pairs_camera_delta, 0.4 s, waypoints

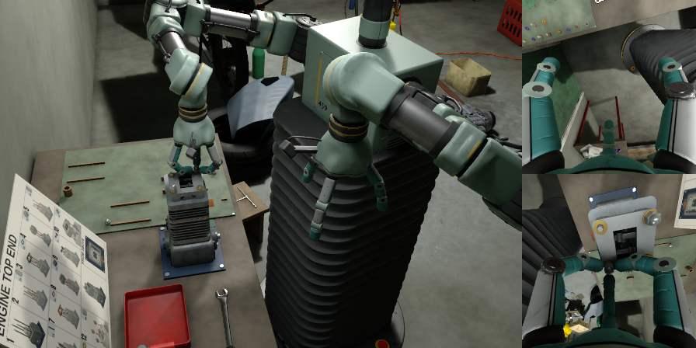R -149 -10 1164, -3 77 64, -89 -32 34, 19, tips 0 -17 132, 16 9 132, -15 9 132. L 128 51 868, -3 77 64, -51 -56 65, 142, tips 0 82 147, 71 -41 147, -71 -41 147. Base. Camera 971, 3 -77 -63

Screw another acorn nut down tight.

R: position x=+0 y=+3 z=+3 rotation rx=+1.1 ry=-27.0 rz=-22.6 grip=-1 thumb thumb_x=+0 thumb_y=+0 thumb_z=+0 index index_x=+0 index_y=+0 index_z=+0 middle middle_x=+0 middle_y=+0 middle_z=+0 | L: position x=+0 y=+0 z=+0 rotation rx=-0.1 ry=+0.0 rz=-0.1 | base forward=+0 left=+0 turn_left=+0.0
